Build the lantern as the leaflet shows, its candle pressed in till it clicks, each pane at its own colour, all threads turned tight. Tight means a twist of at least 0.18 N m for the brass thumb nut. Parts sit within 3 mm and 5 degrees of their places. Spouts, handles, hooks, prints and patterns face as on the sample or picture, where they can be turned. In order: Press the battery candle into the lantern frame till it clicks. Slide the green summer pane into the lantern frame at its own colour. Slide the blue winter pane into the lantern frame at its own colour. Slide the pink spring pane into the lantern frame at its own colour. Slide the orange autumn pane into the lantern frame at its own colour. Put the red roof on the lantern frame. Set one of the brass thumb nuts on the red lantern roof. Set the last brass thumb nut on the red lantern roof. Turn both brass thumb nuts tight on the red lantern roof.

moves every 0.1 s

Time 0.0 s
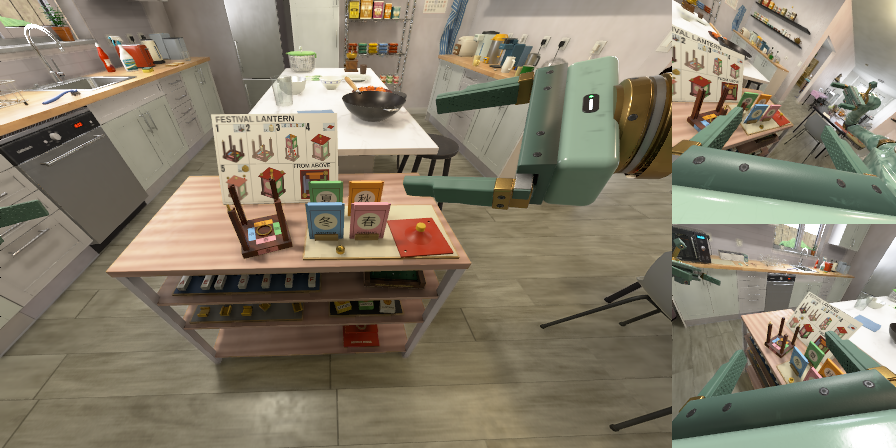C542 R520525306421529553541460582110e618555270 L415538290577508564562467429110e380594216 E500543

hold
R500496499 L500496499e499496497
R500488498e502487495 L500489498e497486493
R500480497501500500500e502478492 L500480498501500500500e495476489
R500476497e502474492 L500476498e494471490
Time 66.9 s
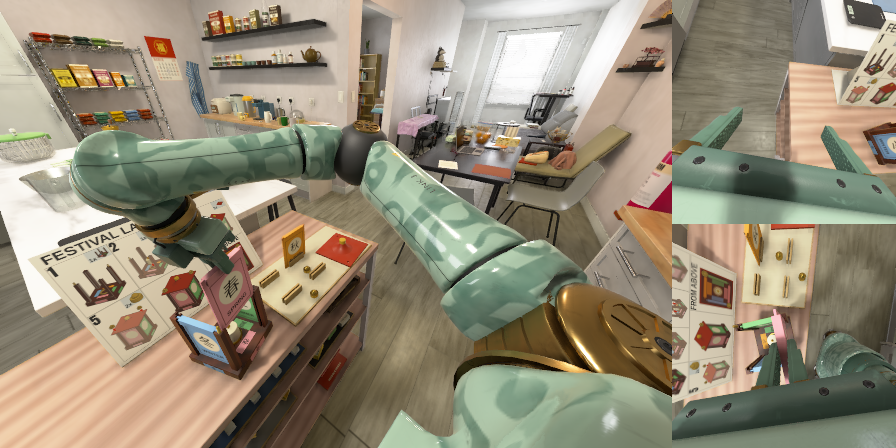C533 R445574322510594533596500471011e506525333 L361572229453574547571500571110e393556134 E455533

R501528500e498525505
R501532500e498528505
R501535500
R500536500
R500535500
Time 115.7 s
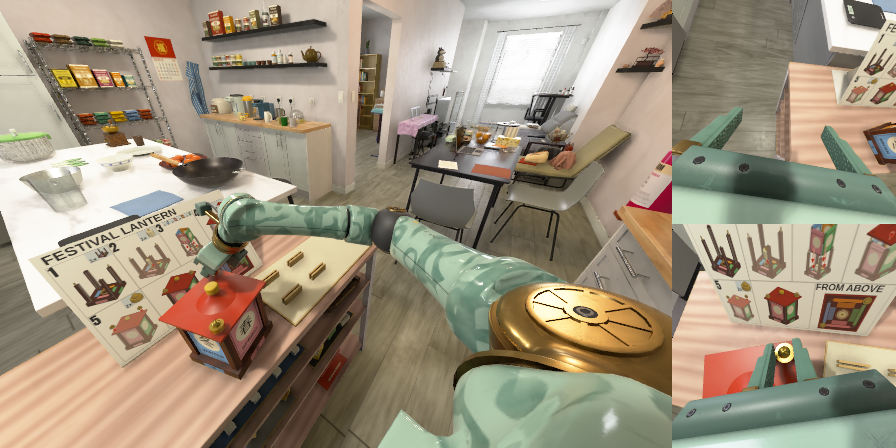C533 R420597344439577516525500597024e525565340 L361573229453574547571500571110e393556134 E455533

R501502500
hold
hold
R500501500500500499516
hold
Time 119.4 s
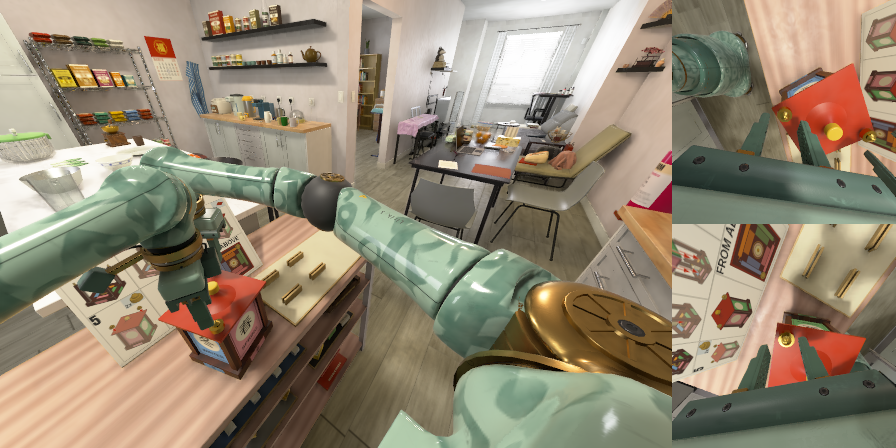C533 R421590344497600503600502508040e493543328 L440588307499600499450500587040e409544244 E455533

R501499499497507498500 L501509500501486499500
R501499499498505499500 L500503499501473500500
R501499499499513499500 L500499500501461500500
R500500499500521500500 L500499500501453500500
R500500500500516500500 L500499500500450499500
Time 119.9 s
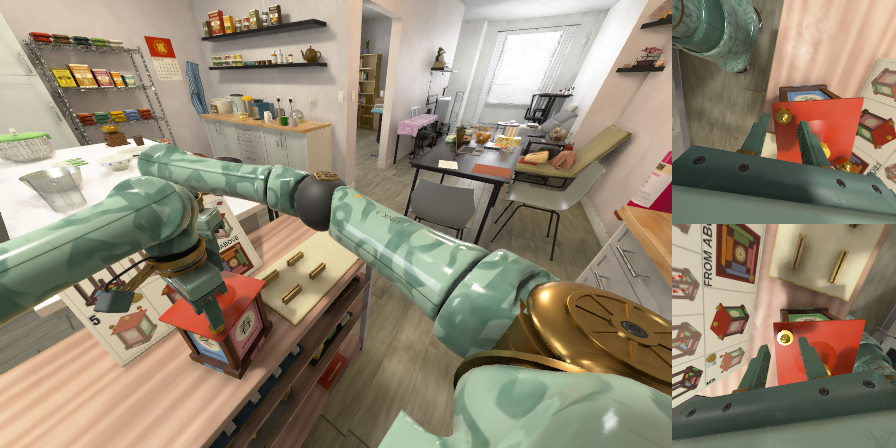C533 R421590343500600500599500485040e492542327 L440590307499600500412499548040e408541243 E455533

L500499499500449499500
L500499500500449500500
L500499500500450500500
L500499500500449500500
L501499499500449500500
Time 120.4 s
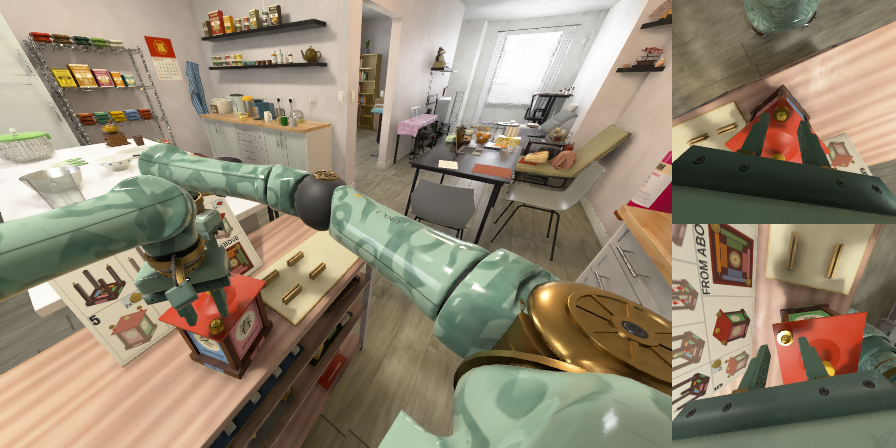C533 R421590344500600500598500480040e491542327 L440590307500600500409500458040e409531242 E455533

L501499499501449500500
L501499500501451500500
L500499500500457499500
L500499500500465499500
L500499499500480500500
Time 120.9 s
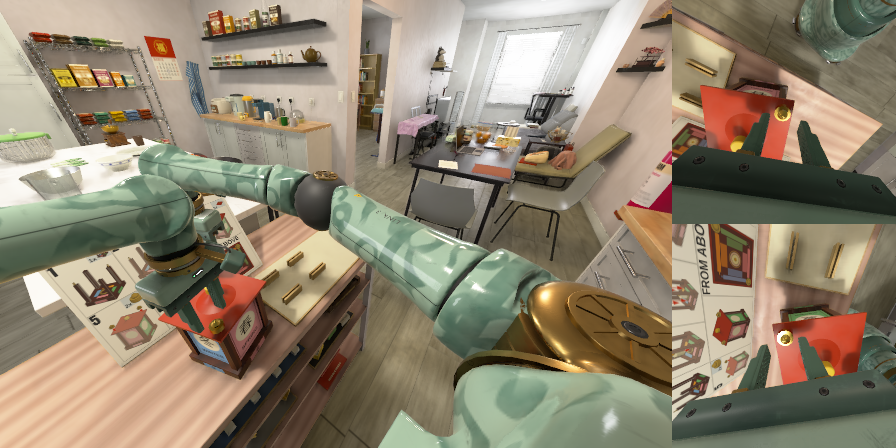C533 R421590344500600500598500480040e491542327 L440590307500600500470500405040e412524242 E455533

hold
hold
hold
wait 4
L501499499
hold
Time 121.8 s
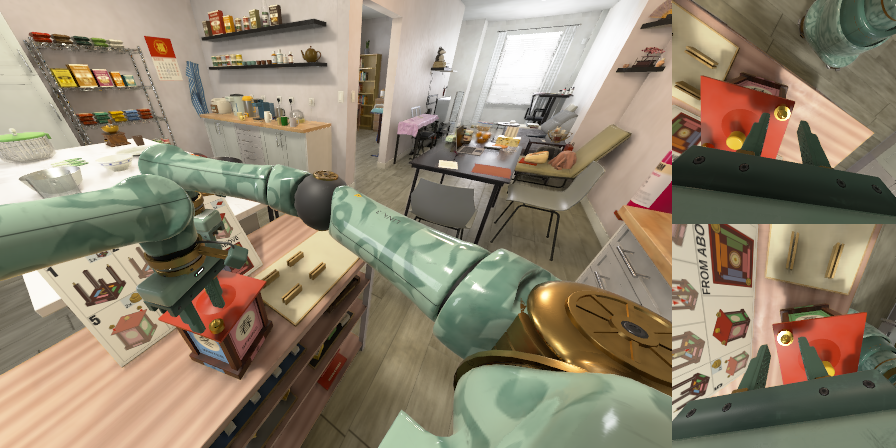C533 R421590344500600500598500480040e492542327 L440590307500600500475500403040e412523242 E455533

hold
hold
R501502499 L501503500
R501505499 L502506501
R502510500 L502510501
R502513500500500500497 L502513501500500500497
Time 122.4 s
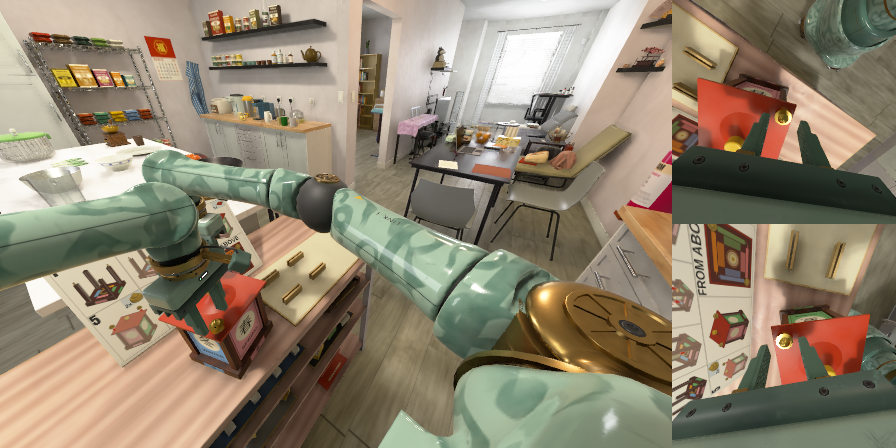C533 R422592344500600500598500480040e492543327 L441593307500600500475500403040e412524242 E455533

R501514500 L501514500
R501513499e501504501 L501513500
R500510499 L501510499e498509501
R500505500 L501506499
R500502499
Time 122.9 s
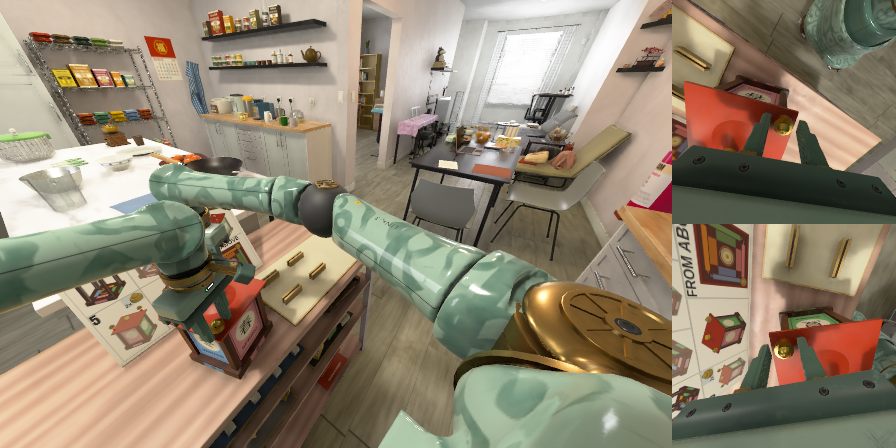C533 R422598344500600500598500480037e492546328 L441599307500600500475500403037e412529243 E455533

L500500500
hold
hold
R501499500500500500483 L500500499500500500484
hold
hold
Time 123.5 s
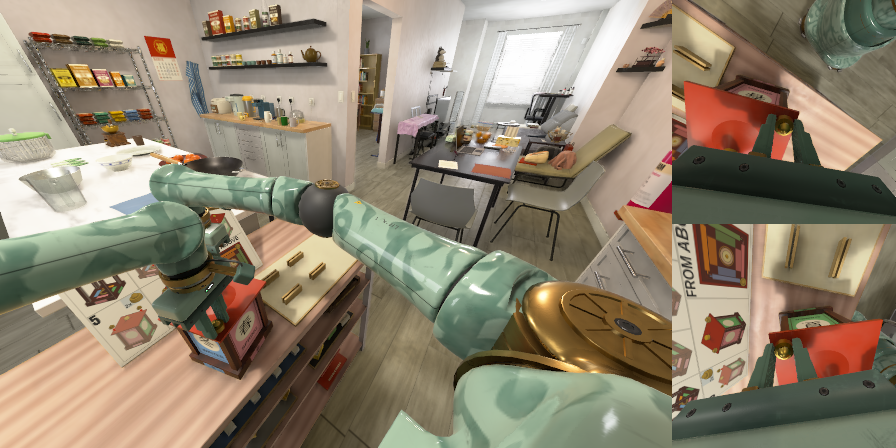C533 R422598344500600500598500480025e493546328 L441599307500600500475500403023e412529243 E455533

R500499499
R500499499500502500500 L500499499501502500500
R500499499500514500495 L500499499500514500496
R500499499501529500500 L501499499500528500500
R500499499501541500500 L501499499500541500500
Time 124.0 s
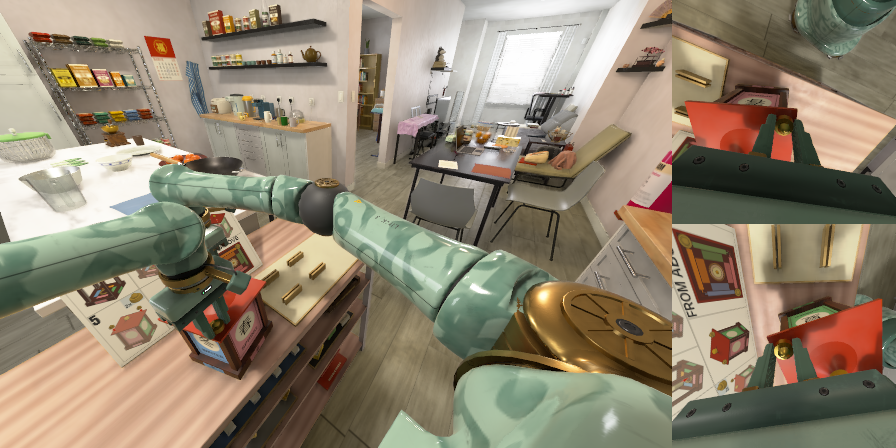C533 R422598344500600500588500453025e493545328 L441599307500600500449500414023e411531243 E455533

R500499499500549500500 L501499499500549500500
R500499499500553500500 L501500499500553500500
R499499499500554500500e499490498 L501500499500553500500
R499499499500554500500 L501500499500553500500
R499499500500554500500 L501500499500554500500
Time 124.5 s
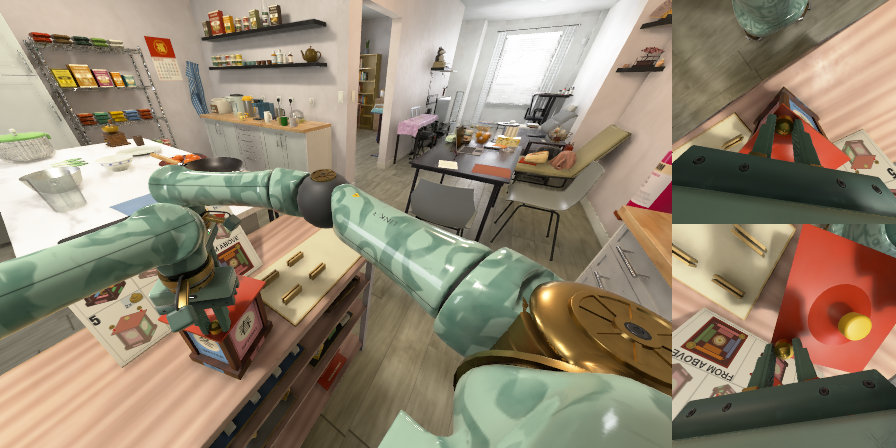C533 R422599343500600500511500401025e492541328 L441599307500600500400500493023e408539243 E455533

R499499500500554500500 L501500499500554500500
R500498500500553501500 L501500499500554500500
R499498500501553501500e500489499 L501500499500554500500
R499498500501554500500 L502500499500554501500
R499498500500554500500 L502500499500554500500
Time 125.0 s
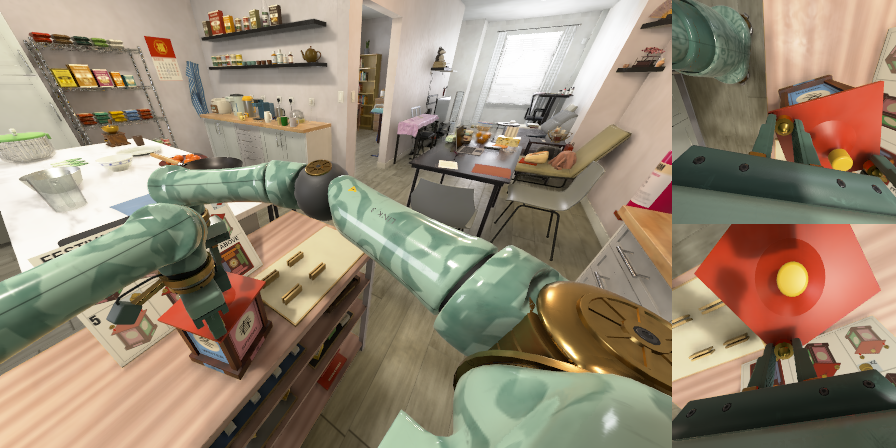C533 R422599343500600500424500435025e492537327 L441599308500600500439500579023e409548243 E455533

R500498501500554500500 L502500499500554500500
R501498501501554500500 L502500498500554500500
R501498501501554500500 L502500498500554500500
R500498501501554500500 L502500498500553500500e505518501
R500498501501553500500 L502500498500552500500
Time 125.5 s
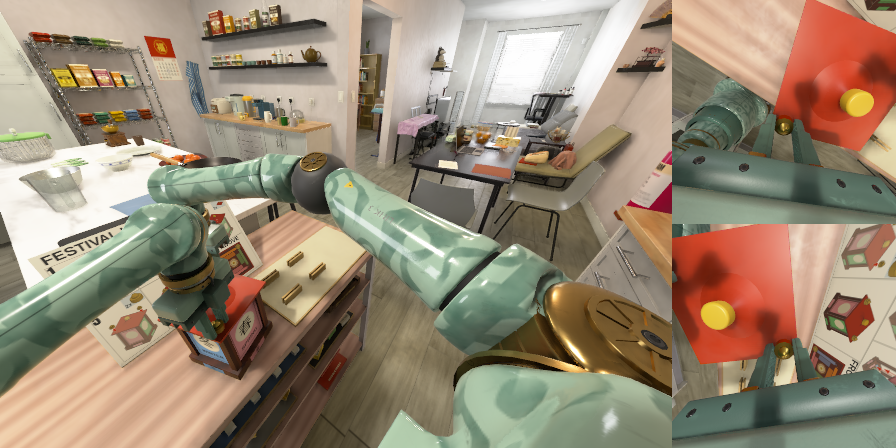C533 R422599343500600499402500518025e491534326 L441599308500600500523500597023e410556243 E455533

R500498501501546500500 L502500498500546500500
R500498501501537500500 L502500498499537500500
R500498501501522500500 L502500498499522500500
hold
hold
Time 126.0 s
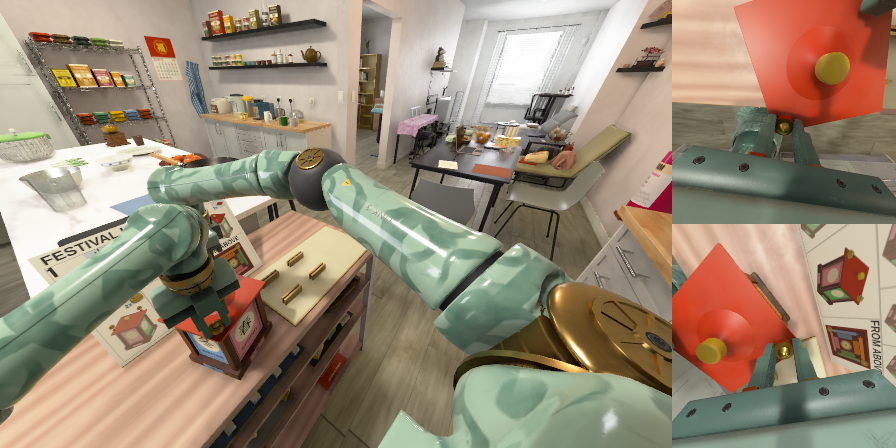C533 R422599343500600499425501566025e491532325 L441599308500600500570500572023e412560243 E455533

hold
R500498501501500500511 L502500498500500500512
hold
hold
hold
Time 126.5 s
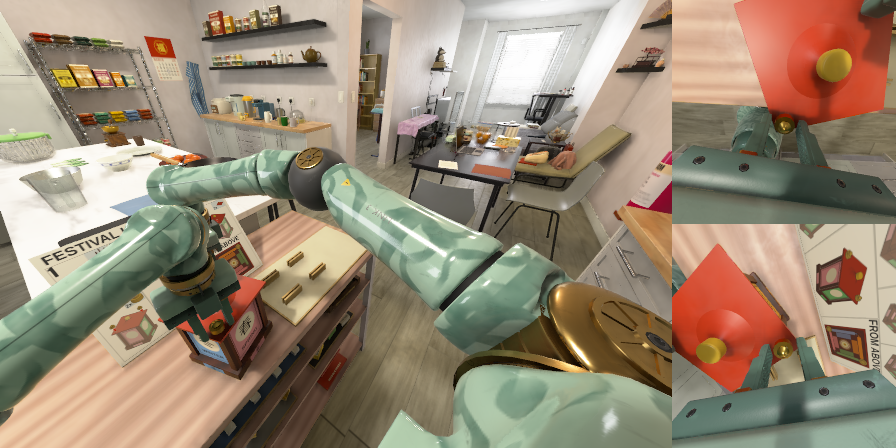C533 R422599344500600500425500567036e491532325 L441599307500600501570500572035e412560243 E455533

R501500500500492500500 L501500500499492500500
R501499500500478500500 L501500500500479500500
R501499500500465500500 L500499499500465500500
R501499500500454500500 L500499499500454500500
R501500499500449500500 L500499500500448500500e496488499
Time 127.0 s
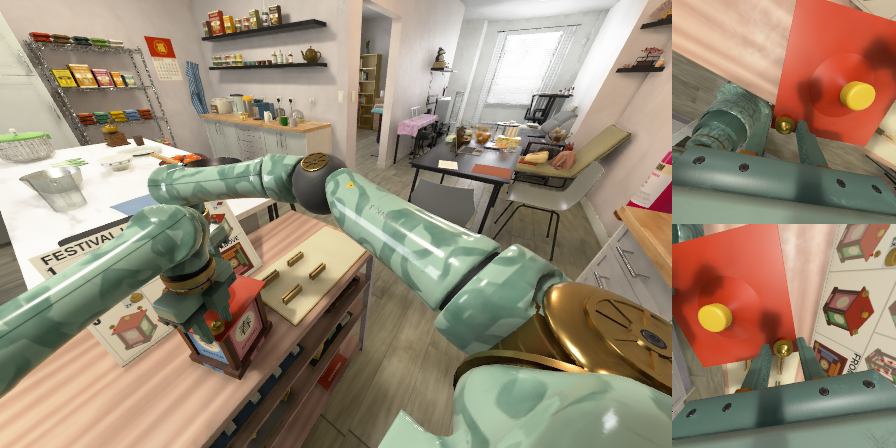C533 R422599344500600500401500516036e492534326 L441599307500600500521500598035e410556243 E455533

R500500499500447500500 L500499500500446500500
R500500499500446500500 L500499500500446500500
R501500500500446500500e501507502 L500499500500447500500
R501500500500447500500 L501499499500447500500
R500499499500447500500 L500499499500447500500
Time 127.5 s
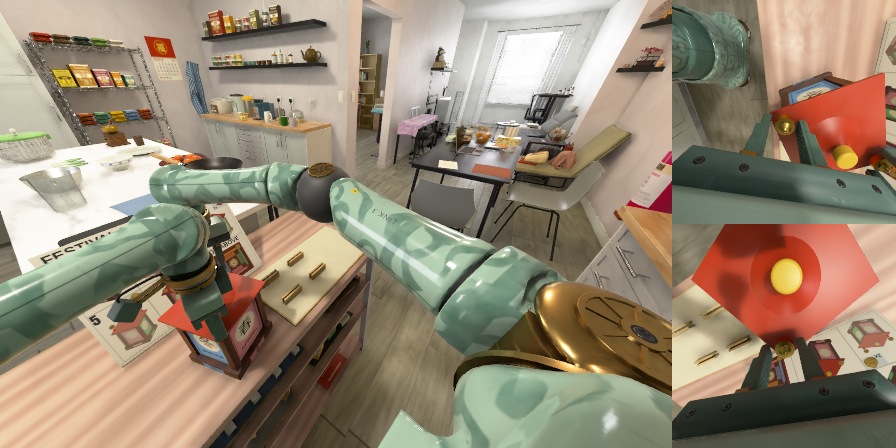C533 R422599344500600500425500433036e492538327 L441599307500600500437500578035e409548243 E455533

R500499499500447500500 L500499500501447500500
R501500499500447500500 L500499500501447499500
R501500500500447500500 L501499499500446499500
R500500500501447500500e500505500 L501499499500447500500
R500499499501446500500 L500499500500447500500
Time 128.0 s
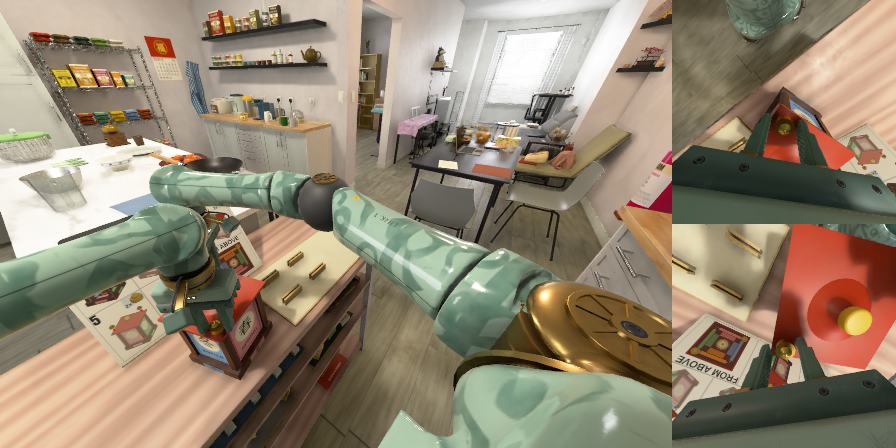C533 R422599344500600500524500403036e493543328 L441599307499600500402499481035e409539243 E455533

R500499499500446500500 L500499500500447500500
R501500499500447500500 L500499500500447500500
R501500499500447500500 L501499500500446499500
R501500500500451500500 L501499500501451499500
R500499500500458500500 L500499499501458500500
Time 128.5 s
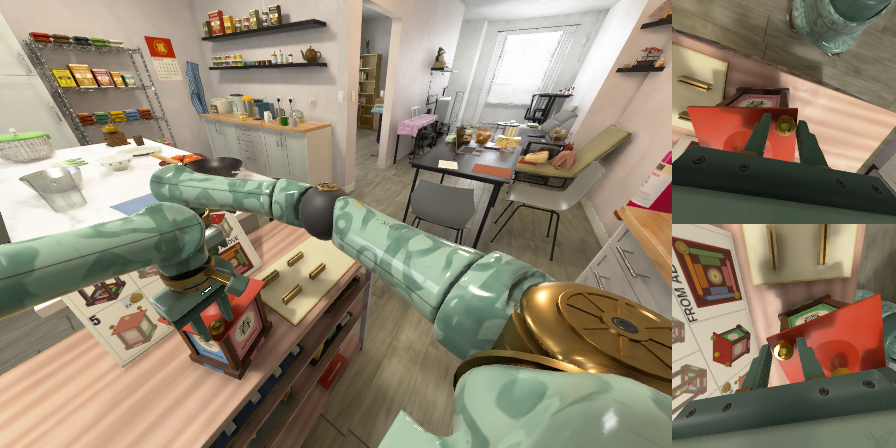C533 R422599344500600500589500455036e493547328 L441599308500600500451500413035e411531243 E455533

R500500499500471500500 L500499499500471500500
R500500499500486500500 L500499500500487500500
L501499500500497500500
L501500499
R500499500500501500485 L501500499500500500485
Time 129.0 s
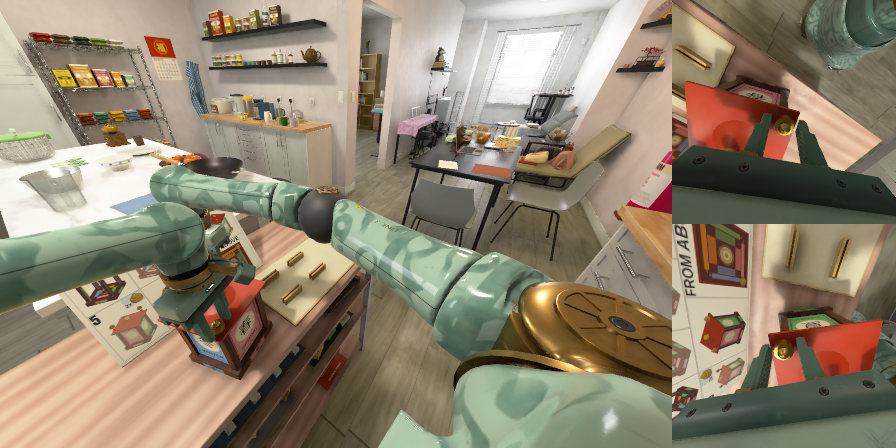C533 R422599344500600500598500480036e492548328 L441599307500600500476500403035e412528243 E455533

hold
hold
R501499499
R501499499500508500500e502495501 L500499500500508500500
R501499499500521500496 L500499500500522500495
